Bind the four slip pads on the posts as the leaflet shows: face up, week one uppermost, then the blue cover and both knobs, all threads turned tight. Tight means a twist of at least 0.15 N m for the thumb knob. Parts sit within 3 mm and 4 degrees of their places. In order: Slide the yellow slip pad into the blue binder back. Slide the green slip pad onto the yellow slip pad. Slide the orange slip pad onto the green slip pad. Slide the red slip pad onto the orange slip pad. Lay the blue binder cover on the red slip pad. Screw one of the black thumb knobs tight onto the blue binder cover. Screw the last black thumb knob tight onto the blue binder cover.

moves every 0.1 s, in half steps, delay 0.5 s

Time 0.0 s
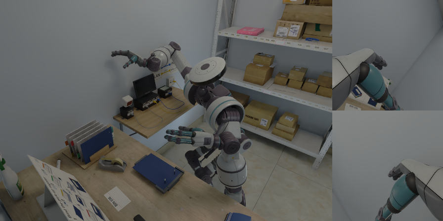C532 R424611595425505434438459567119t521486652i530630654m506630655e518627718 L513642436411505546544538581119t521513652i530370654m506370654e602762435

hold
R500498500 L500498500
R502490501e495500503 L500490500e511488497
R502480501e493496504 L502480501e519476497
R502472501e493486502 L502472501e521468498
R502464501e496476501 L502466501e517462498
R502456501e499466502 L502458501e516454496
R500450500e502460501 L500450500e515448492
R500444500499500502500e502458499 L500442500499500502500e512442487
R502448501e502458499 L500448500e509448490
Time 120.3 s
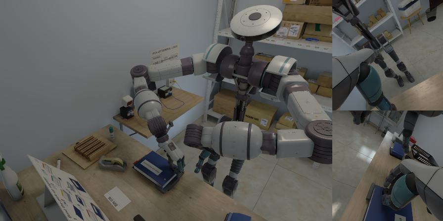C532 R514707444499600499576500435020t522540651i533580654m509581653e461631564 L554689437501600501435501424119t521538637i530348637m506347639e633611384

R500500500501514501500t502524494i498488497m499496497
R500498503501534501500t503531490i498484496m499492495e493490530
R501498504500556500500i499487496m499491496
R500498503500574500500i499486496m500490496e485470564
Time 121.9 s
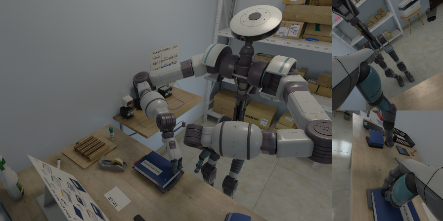C532 R514706444500600500512500401001t518551649i534571653m509573653e465646575 L554689437500600501435501424119t521538637i530348637m506347639e634611384

R497512500501476499500t504479504i501514503m500509502
R500512503501454499500t503478504
R500512506501436499500t503477504i500502500e486462489
R497502500499430499500t501491502i500499500e486458477
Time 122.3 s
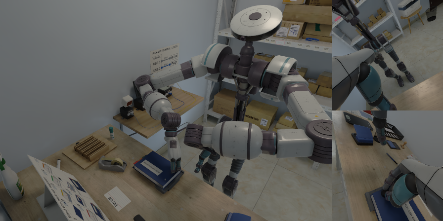C532 R515706444500600499503499400003t518550649i533571652m509575653e466649575 L554689437500600501435501424119t521538637i530348637m506347639e633611384

R496496496499430499500t499503500
R500498497501428499500t499507499
R501500499501424499500t499506499
R499498496501420499500t499504500i500497500m500498500
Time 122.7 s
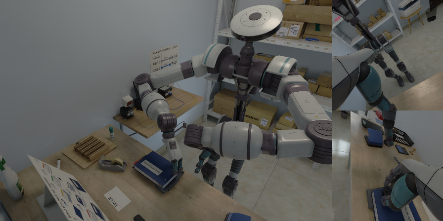C532 R515708444500600500533500406036t523528654i534585655m509584655e464644574 L554690437501600501435501424119t521538637i530348637m506347639e633611384

R497500497503416497500t499506500i500494500m500494500
R500500497503418497500t500508500i500494500m500491500e511502418
R501500499501448499500t500505500i500494500m500495500
R501500499503484500500t500505500i500499500m500500499
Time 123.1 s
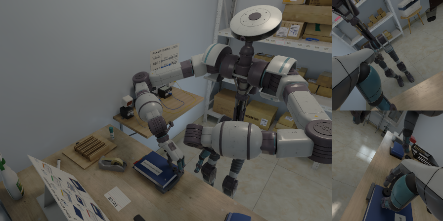C532 R514707444499600499576500436032t522531653i534583655m509584655e464641566 L554689437501600501435501424119t521538637i530348637m506347639e633611384

R499500501503514500500t500504499i499496499m500497499
R500500503500534500500t501515495i499491497m500492497
R500502503500558500500t502521493i498488496m500489496
R500502503500578500500t503522492i498487495m499489495e489488571
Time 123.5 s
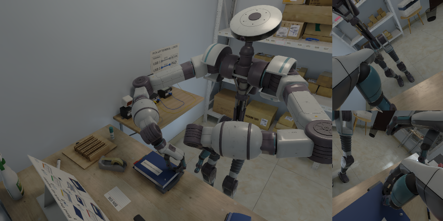C532 R514707443500600499598500482019t521538653i534578655m509577655e466642553 L554689437501600501435501424119t521538637i530348637m506347639e633611384

R500500503499582501500t505524491i497487495m499488495
R500500503499578501500t509526490i497487495m499486494
R501502501497574500500m499485493e503518554
R500502500497574500500t512524492m499483493e520560551
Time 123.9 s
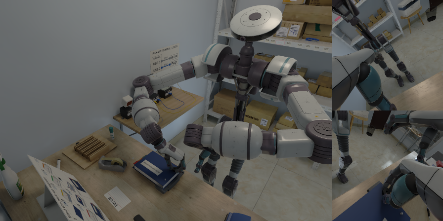C532 R514707443500600501588500453014t518541652i534575654m509575654e465642558 L554689437500600501435501424119t521538637i530348637m506347639e633611384

R500510503499576499500t505517494m500487495e533592544
R497510503499576501500e533584529
R499510504499558501500
R499510504500538503500t509514495i499495499m498488495
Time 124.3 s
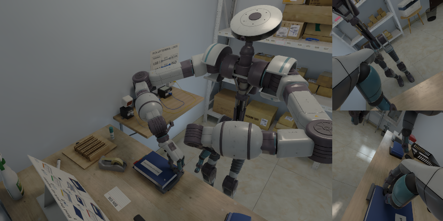C532 R515706444500600500550501413002t518550650i533569652m508574654e464641570 L554689437500600501435501424119t521538637i530348637m506347639e634611384

R497510503501520501500t509511496i499497499m498489495
Rt509509498i500498500m499490496
Rt509506499i500499500m500492497
Rt509505499
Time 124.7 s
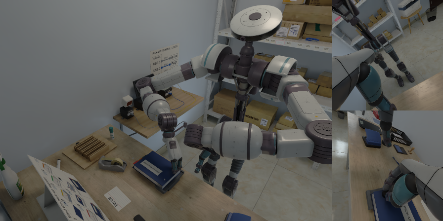C532 R515706443501600499509499400001t514550650i532568652m510575654e469656576 L554689437500600501435501424119t521538637i530348637m506347639e634611384

Rt508504499i499500500m499493497
R500512503501498501500t507500500i499503500m499496497
R500514503501496501500t507490503i500509502m500503499
R497514503501492499500t507483504i501514502m500508500
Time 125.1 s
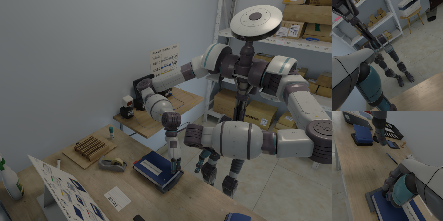C532 R515706443500600499500499400000t515551650i533568652m509575655e470657576 L554689437500600501435501424119t521538637i530348637m506347639e633611384

R499514501501486499500t506481504i501513502m500510501
R500514503501464499500t506479504i500509501m500506501
R503514506501440499500t506477504i500503500
R500514506501426499500t506477504e483460486
R496500499499424499500t500496501i500499500e484460470
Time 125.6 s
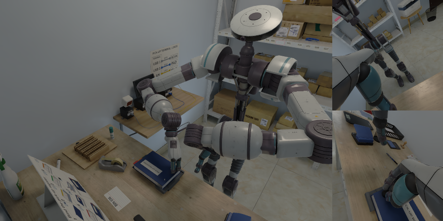C532 R514706444499600499503499400005t516550649i533573653m509575653e469656576 L554689437500600501435501424119t521538637i530348637m506347639e633611384

R497496497500424497500t498505500
R501502499501418496500t498508500
R500500497500414497500t499504500i500498500m500498500
R499498496501412499500t499505500i500495500m500495500
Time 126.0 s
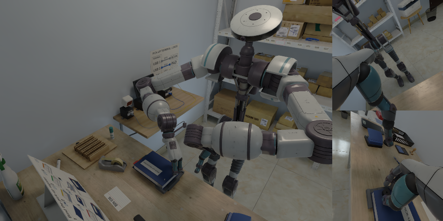C532 R515708444499600500534501406035t523529653i534584655m509584655e467651575 L554690437501600501435501424119t521538637i530348637m506347639e633611384

R500500497501416499500t499507500i500492500m500492500
R503498497501446499500t500510500i500495500m500495500e507494442
R501500499503484500500t500506500i500494500m500495500
R500500500503514500500t500506498i500497499m500498499
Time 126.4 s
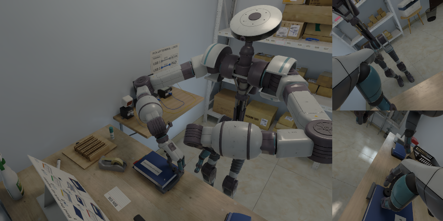C532 R514708444499600499580500440032t522531654i534584655m509583655e467649564 L554689437501600501435501424119t521538637i530348637m506347639e633611384

R500502503501534499500t501516495i499491497m500493497
R500502503500558500500t503527490i498488495m499489494
R500500503499580501500t504528489i498487495m499487494
R503500503499586501500t506529489m499486494e491490575
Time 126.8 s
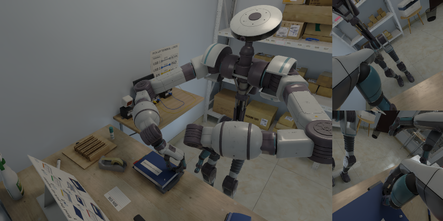C532 R514707443500600499599500483019t522537654i534577655m509577655e468648553 L554689437501600501435501424119t521538637i530348637m506347639e633611384

R504498501497584500500t508527490i497487496e499506566
R503498500497582500500t510526491e519550558
R503500500499580501500t513526491i497490497m499484493e539588549
R500500500499580501500t514525492e540582534
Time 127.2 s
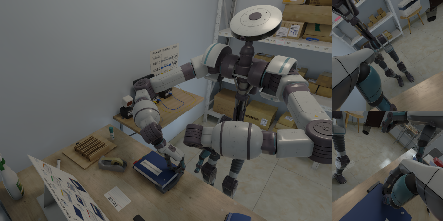C532 R514708443500600501588501452014t519540653i534574654m509575654e467649564 L554689437500600501435501424119t521538637i530348637m506347639e633611384

R497500500499570501500t515522492i497493497m499485493
R497500500499550501500t516521493i497494497
R497500500499528501500t516520494m500485494
R497500500499512501500
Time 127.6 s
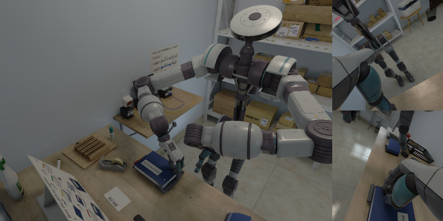C532 R515708444500600501545500411011t513542652i534571653m509577655e470658575 L554689437500600501435501424119t521538637i530348637m506347639e634611384

Rt515522493i497491497m499484493
hold
hold
R496500499501500501500t509512497i499495498m500491496
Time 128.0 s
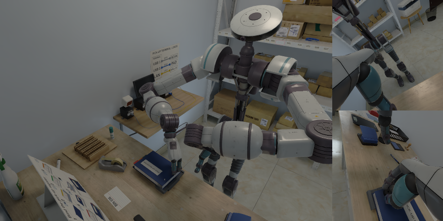C532 R515707444501600500503500400012t515542652i534572654m508577655e474665578 L554689437500600501435501424119t521538637i530348637m506347639e634611384

R494500500501498501500t501501500i500499500m501499500
R494502500500494500500t500499500i500501500m501500500
R494502500500486500500m500501500
R496502501501460499500i499501500
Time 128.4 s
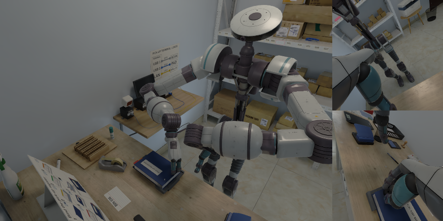C532 R515707444500600499501499400013t516542652i534573654m508578655e474666578 L554689437500600501435501424119t521538637i530348637m506347639e633611384

R496502501501436499500t500499500i499501500m500501500
R496502499501424499500t500496500i500504500m500504500
R496500499501420499500t503493500i500508499m500507499
R499500499500416497500t504494501i499508500
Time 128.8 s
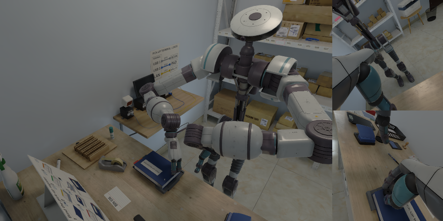C532 R515707444500600500511500401017t515540652i535575654m509579655e474664578 L554689437500600501435501424119t521538637i530348637m506347639e633611384

R501498499500412497500t504496501m500501500
R503498497500410497500t503504501i500497501m500495500
R501498496501408499500t502506500i500491500m500491500
R501498496503426497500t501506500i500488500m500489500
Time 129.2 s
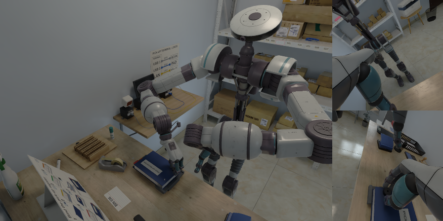C532 R514708444499600500562501421028t517535652i534581654m509585655e470658573 L554689437501600501435501424119t521538637i530348637m506347639e633611384

R503498497503462497500t501505500i500494500m500499500
R500498500503496500500t500501500i500499500
R500500503501522501500t500510497i499496498m500495498
R500500503500544500500t501519494i498490497m499489496
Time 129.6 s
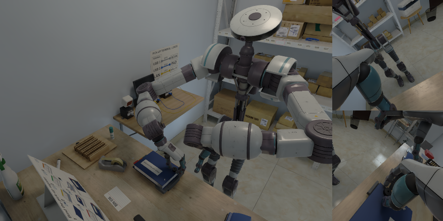C532 R514708444499600499597500474021t521537653i534578655m509580655e471657559 L554689437501600501435501424119t521538637i530348637m506347639e633611384

R501500501500570500500t502517494e492498568
R501500501500586500500t504519493i498490496m499488495
R501498501497588500500t506522492i498489495m500488495
R501498501497584500500t509524491i498489495m500486494e513530566
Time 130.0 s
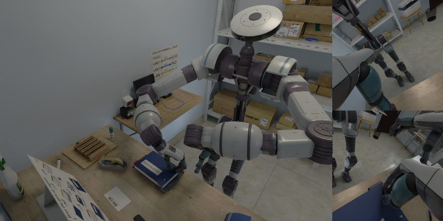C532 R514708444500600500596500472016t520540653i534575655m509578655e471657555 L554689437500600501435501424119t521538637i530348637m506347639e633611384

R499498499499582501500t513526491i497490496m499484493
R499500499499584501500t516526491m498482492e522538538
R497498497497580503500t518525491i497492497m498481492
R496500499497560503500t519526491
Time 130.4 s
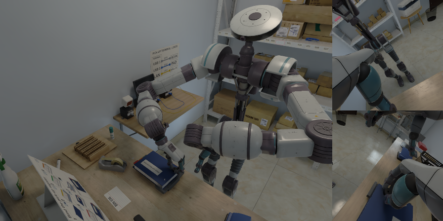C532 R514708444500600501569501428013t514542651i534572653m509578654e470657569 L554689437500600501435501424119t521538637i530348637m506347639e634611384

R494500500499538501500
R493500499499520501500t521526491
hold
Rt523526491
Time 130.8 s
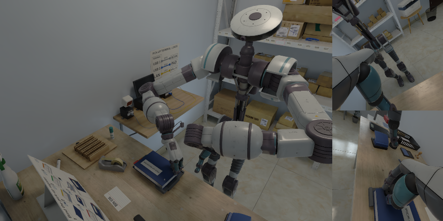C532 R515707444501600500512500401012t510543651i534570653m509579655e474665577 L554689437500600501435501424119t521538637i530348637m506347639e634611384

hold
Rt509524491i498494498
Rt497516494i498493498m499478491
Rt496511496i499495498m499484494
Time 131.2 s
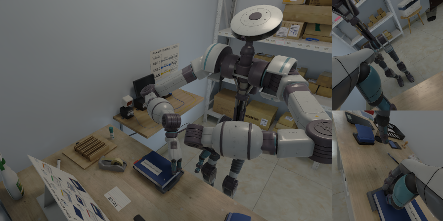C532 R515707444500600499502499400012t512542651i534570653m509580655e476668578 L554689437500600501435501424119t521538637i530348637m506347639e634611384

R487502504503500500500t499504498i500498499m499495498
R487502504503498500500t500501500i500501500m499501500
R487502504501494501500t500500499i500501500m500501500
R487500502501484501500i500501500
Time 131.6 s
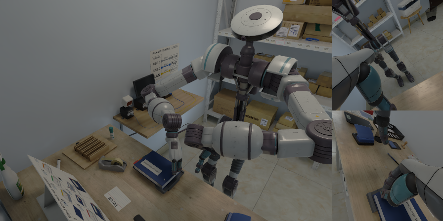C532 R516707443500600499501499400002t532550650i532567652m509578654e476668578 L554689437500600501435501424119t521538637i530348637m506347639e634611384

R487500502500458500500t499499500i499501500m500500499
R489500500500432500500t499497500i499502499m500502499
R490500499501420499500t495489502i500509500m500505499
R490498496501418499500t490484503i500511500m500505500
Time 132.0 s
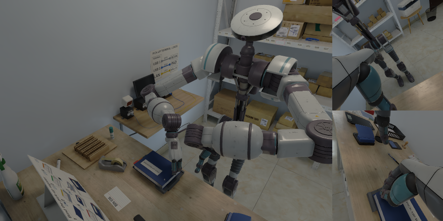C532 R516707444500600500505500400006t533550650i533569653m509581655e476668578 L554689437500600501435501424119t521538637i530348637m506347639e633611384

R493498496500414497500t487483503i500511501m500502500
R499500496500410497500t492494502i499509501m500501500
R500498497501408499500t497504501i500505501m500496500
R503496497501408499500t500510500m500493500
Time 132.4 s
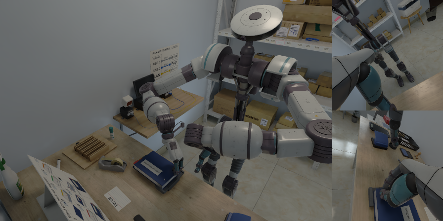C532 R514708444499600500551501414018t531543651i534577653m509584654e472662575 L554689437500600501435501424119t521538637i530348637m506347639e633611384

R503496497503432497500t500506500i501501501m500490501
Rt500505500i500501500m500490500
R500500500503504500500t500499500m500495500
R501498501500524500500t501506498i500496499m500499498
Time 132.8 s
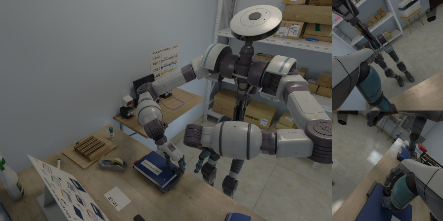C532 R513708444499600499589500455033t521533653i533587654m509585654e472659562 L554689437501600501435501424119t521538637i530348637m506347639e633611384

R500500503500550500500t502517494i499491498m500495496e492500551
R500500503500578500500t503527490i499487497m499490494
R503500503499592501500t503528489i499488497m499487494
R506498503497590500500t504525491
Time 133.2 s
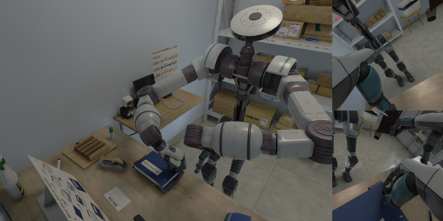C532 R514708443500600500598500480023t521539654i533589654m509576655e472659554 L554689437501600501435501424119t521538637i530348637m506347639e633611384

R506496503497586500500t507524491e515532562
R506498500497584500500e526546548
R504498499499586501500t512524491m500487495
R507496499497572503500i498491498m500492497
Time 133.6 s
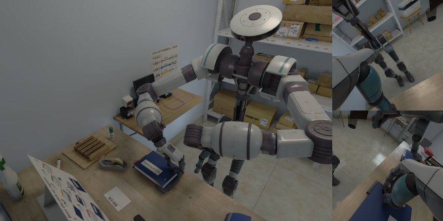C532 R513708444499600501576501435013t518545651i534581653m508574653e471659567 L554689437501600501435501424119t521538637i530348637m506347639e633611384

R510498498496546501500t512524491i497487497m500495499
R510496498499524501500
Rt515523491i497487496
R508498497
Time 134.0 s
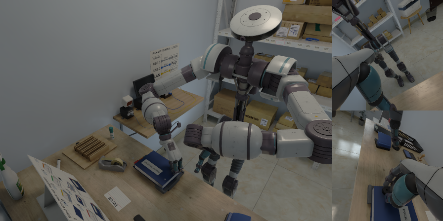C532 R513708444501600501516501401007t515547651i534581653m509568650e475666577 L554689437500600501435501424119t521538637i530348637m506347639e634611384

Rt516522492m500498500
hold
Rt508511497i499493498m499500500
R511498497500496500500t499500500i500499500m500500499
